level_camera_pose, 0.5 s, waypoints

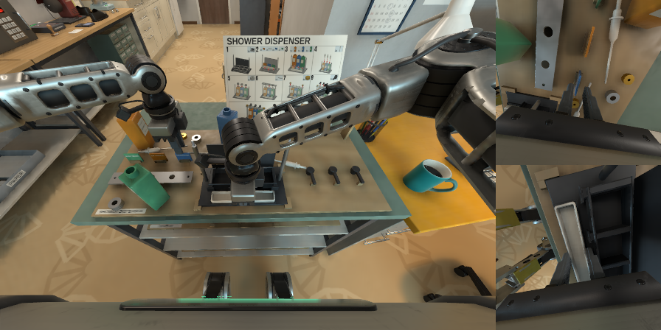R -13 396 207, -2 100 7, -2 -7 100, 29. L -206 360 350, 0 100 0, -3 0 100, 18. Base. Head 0 52. Camera 434, 0 79 62, 100 0 0
R497599302498600507498493600029 L448590338500600500497500600018 B500500500 E500500

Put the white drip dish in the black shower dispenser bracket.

R497600302500600500498500600044 E501500
